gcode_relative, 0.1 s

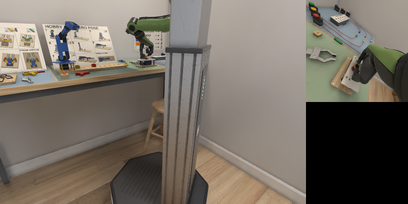R 270 -419 865, 2 -1 -100, -49 -87 0, 9, tips 18 30 106, 18 64 108, 6 43 71, -10 40 64. Base. Camera -233 625 990, 37 -85 -37, -92 -40 0

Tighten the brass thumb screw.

G91 G1 X1.3 Y-1.1 Z-0.8 A0.5 B0.1 C11.6 S9.0
